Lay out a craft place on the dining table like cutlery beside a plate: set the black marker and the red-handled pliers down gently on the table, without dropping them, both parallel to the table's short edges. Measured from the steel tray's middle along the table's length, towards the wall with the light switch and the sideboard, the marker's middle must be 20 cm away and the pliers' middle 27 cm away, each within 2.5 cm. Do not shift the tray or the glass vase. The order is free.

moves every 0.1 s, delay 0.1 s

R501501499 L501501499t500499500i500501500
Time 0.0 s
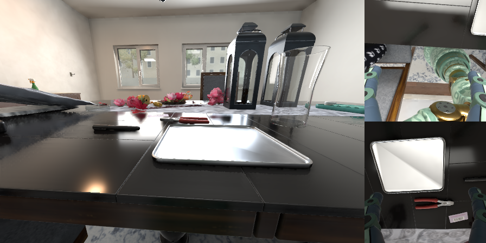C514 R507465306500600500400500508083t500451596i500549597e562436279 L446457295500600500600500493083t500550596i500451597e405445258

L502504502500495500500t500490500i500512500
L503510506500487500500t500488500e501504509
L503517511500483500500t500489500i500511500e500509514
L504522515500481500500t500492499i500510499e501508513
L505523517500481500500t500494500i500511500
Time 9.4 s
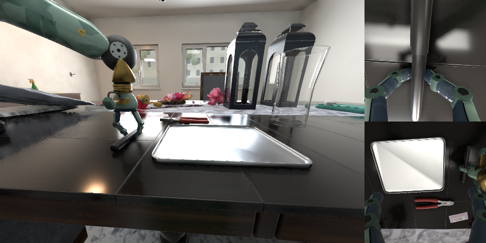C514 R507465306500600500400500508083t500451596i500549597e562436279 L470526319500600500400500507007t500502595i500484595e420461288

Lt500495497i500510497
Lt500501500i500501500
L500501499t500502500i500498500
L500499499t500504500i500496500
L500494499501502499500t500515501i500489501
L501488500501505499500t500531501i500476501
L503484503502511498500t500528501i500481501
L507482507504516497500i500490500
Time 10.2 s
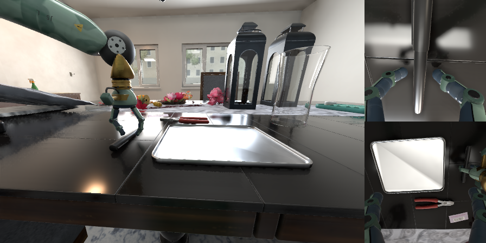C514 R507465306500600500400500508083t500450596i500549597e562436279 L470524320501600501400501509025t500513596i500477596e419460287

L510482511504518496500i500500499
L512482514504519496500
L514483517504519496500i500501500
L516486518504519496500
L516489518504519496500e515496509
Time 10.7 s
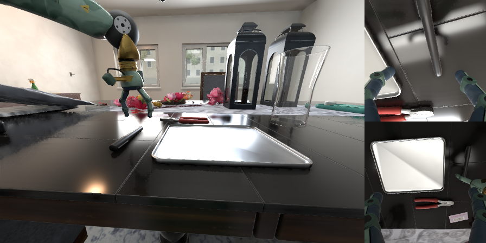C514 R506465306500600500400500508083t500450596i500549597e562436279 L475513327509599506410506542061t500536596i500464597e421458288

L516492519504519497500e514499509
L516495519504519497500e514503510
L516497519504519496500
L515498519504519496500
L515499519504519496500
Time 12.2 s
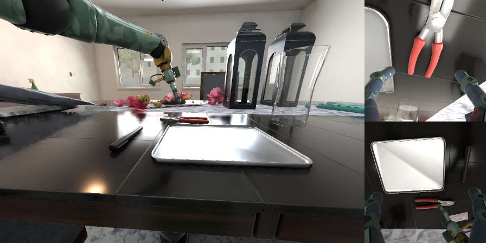C514 R507465306500600500400500508083t500450596i500549597e562435278 L499508357537593501494501600062t500536596i500464597e448470303

hold
hold
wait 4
L505515499
L510529499
L511532499
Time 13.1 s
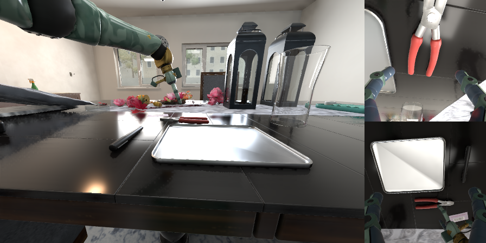C514 R507465306500600500400500508083t500450596i500549597e562435279 L500509357537593501497500600062t500536596i500464597e450471303

L510527498
L507522498500499500500
L506517499
L504512499
L503507498
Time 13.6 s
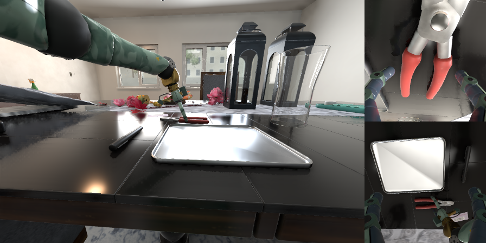C514 R507465306500600500400500508083t500450596i500549597e562435278 L504523357537593501496500600062t500536596i500464597e454478304

L501504498
hold
hold
Lt500496500i500506500
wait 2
Lt500496500i500506500
Li500506500
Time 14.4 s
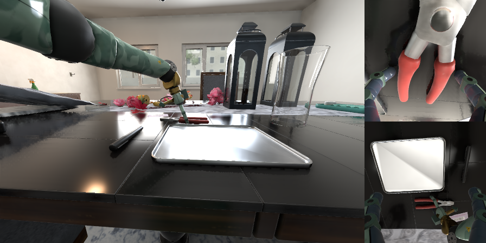C514 R507465306500600500400500508083t500451596i500549597e562436279 L506526358537593501496500600060t500535596i500465596e454479305

Li500506501
Lt500501500i500507501
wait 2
Lt500499500i500502500
Lt500490500i500515499
Lt500481498i500527495
Lt500476496i500535490
Lt500479496i500529491
Lt500476495i500530490
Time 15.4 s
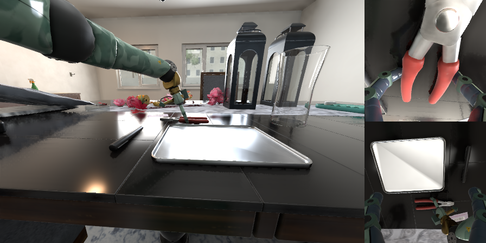C514 R507465306500600500400500508083t500450596i500549597e562436279 L506526358537593501496500600045t500530596i500474596e454479305

Lt500475494i500531489
hold
L500501498
L499496498500502500500
L498490497500505500500
L495484494501510500500t500477494i500533488
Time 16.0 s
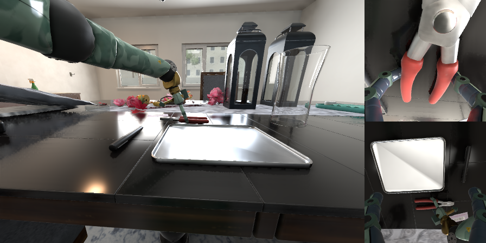C514 R507465306500600500400500508083t500451596i500549597e562436279 L505525358537593501497500600044t500528596i500474596e455479304

L490483491501515500500
L485484488500518500500
L480486485500519500500
L477490482500518500500
L476493481500518500500
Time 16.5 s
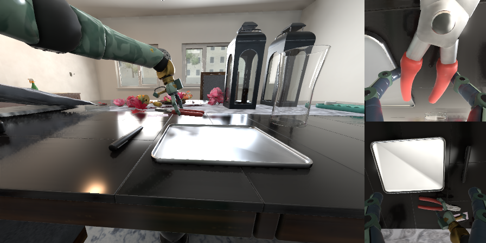C514 R507465306500600500400500508083t500450596i500549597e562435278 L500518354536593492521500598044t500528596i500474596e449475303

L475496481500518500500
L475498481500518500500
L475499480500518500500
L475499481500518500500
L476500481500518500500e484495493
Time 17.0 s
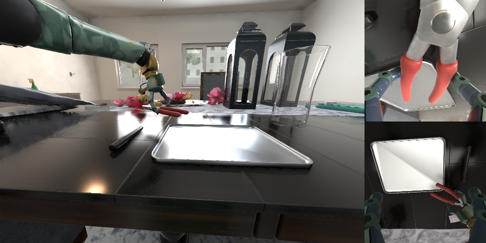C514 R507465306500600500400500508083t500450596i500549597e562435278 L486515343531593480555500583044t500528596i500474596e435474300

L476500481500518500500
L476500481500518500500
L476500481500518501500
L476501481500518501500
L476501481499518500500
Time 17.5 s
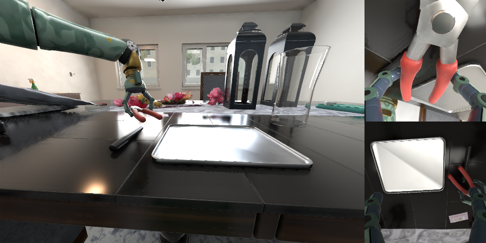C514 R507465306500600500400500508083t500450596i500549597e562436279 L474515334524593471578500563044t500528596i500474596e425474295

L476502481499518500500
L476504481500518500500
L477507481500518500500
L479509483500518500500
L482513485500518500500
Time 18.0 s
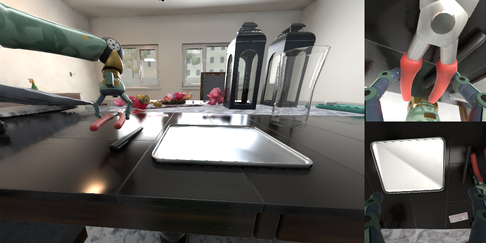C514 R506465306500600500400500508083t500450596i500549597e562436279 L460516325513593465594500533044t500528596i500474596e416475288

L486516488500517501500
L492516492500514501500
L496514496500510500500
L499510498
L501507499
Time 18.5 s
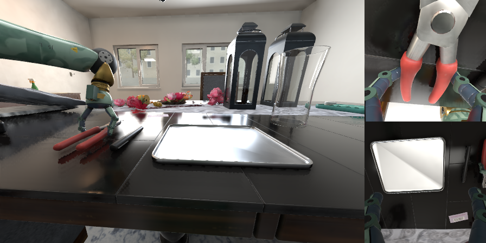C514 R507465306500600500400500508083t500450596i500549597e562436279 L452524319501593462600500503044t500528596i500474596e413478285

hold
hold
hold
Lt500488498i500518496
L501502499t500500501i500501500
L501501499t500502500i500498500
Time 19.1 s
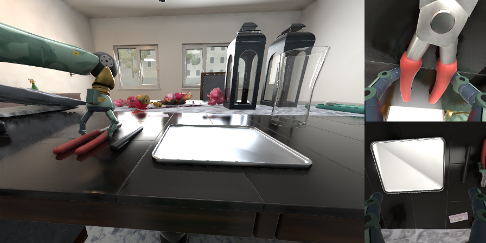C514 R507465306500600500400500508083t500450596i500549597e562436279 L452526319500593462600501502044t500528596i500473596e413478286

L500500499t500504500i500496500
L500494499t500510499i500490500
L501487500t500510499i500488500
L501481503t500506500i500492500
L500478506t500501500i500497500
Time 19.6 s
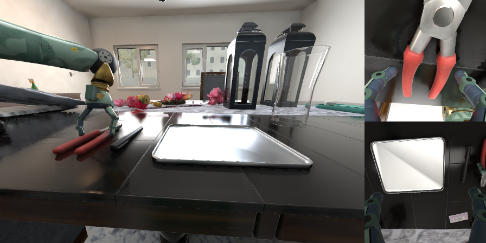C514 R506465306500600500400500508083t500450596i500549597e562436279 L452523319501593462600500502063t500538596i500464597e413477285

L500473510
L500469513i500501500e510482507
L500465512e513475506
L500464509e512473504
L500476504
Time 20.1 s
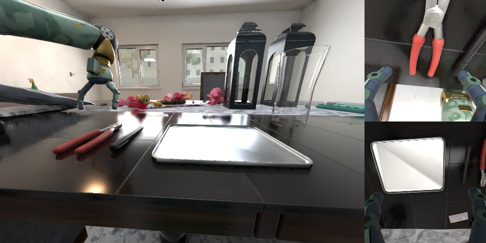C514 R507465306500600500400500508083t500450596i500549597e562436279 L451509324501593462600500502067t500539596i500462597e416469288

hold
hold
hold
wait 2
L502501499
hold
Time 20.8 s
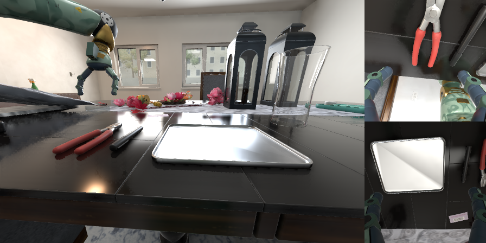C514 R506465306500600500400500508083t500451596i500549597e562436279 L451501326501593462600500502066t500539596i500462596e418465288

hold
hold
hold
hold
hold
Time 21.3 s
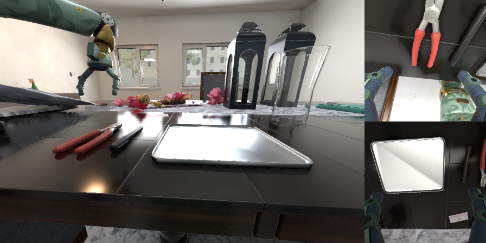C514 R507465306500600500400500508083t500451596i500549597e562436279 L452501326501593462600500502066t500539596i500462596e418465288

hold
hold
hold
hold
hold
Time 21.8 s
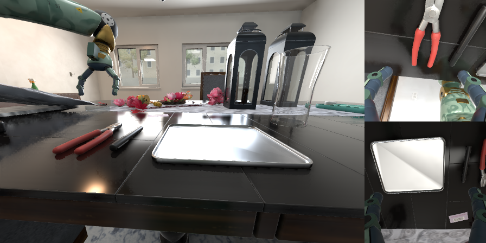C514 R507465306500600500400500508083t500450596i500549597e562436279 L452501326501593462600500502066t500539596i500462596e418465288

done
